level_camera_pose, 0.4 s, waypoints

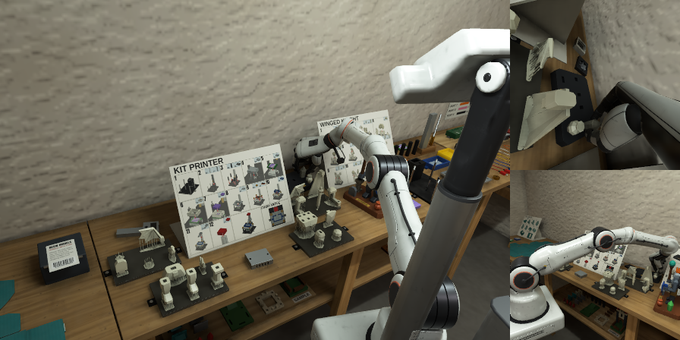R 261 797 1377, 0 94 35, -99 -5 14, 8, tips 22 46 176, 22 86 178, 10 64 89, -15 61 79, -31 60 73. Base. Camera 853, 3 51 86, 100 -6 0
R565699594500594535401495514008t500500500i500500500m500500500r500500500l500500500 B500500500

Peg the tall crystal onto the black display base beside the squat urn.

R565699594500594535401495514011t500497500i500503500r500501500l501499500
